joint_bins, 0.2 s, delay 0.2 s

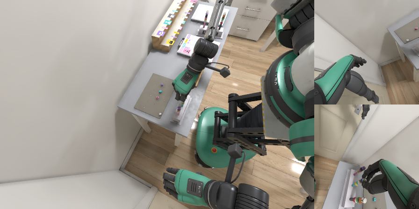R joints 115 35 -115 121 74 -39 38, 401 31 962, 0 0 -100, 54 84 0, 3, tips 15 39 124, 24 59 125, 6 55 124, -10 41 56, -22 41 52. L joints -4 41 35 143 54 -102 16, 355 347 1017, 0 0 -100, -100 0 0, 96, tips 15 12 123, 21 -106 124, 4 -106 125, -13 -107 122, -28 -104 102. Torso joints 269. Base. Camera 405 320 1537, 17 -36 -92, -97 -22 -10

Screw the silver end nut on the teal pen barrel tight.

124 103 136 125 122 68 214 0 128 128 128 128 128 128 128 128 128 128 128 128 128 128 128 128 128 128 128 127 128 128 255 128 128 128 128 128 128 128 128 128 128 128 128 128 128 128 129 128 128 128
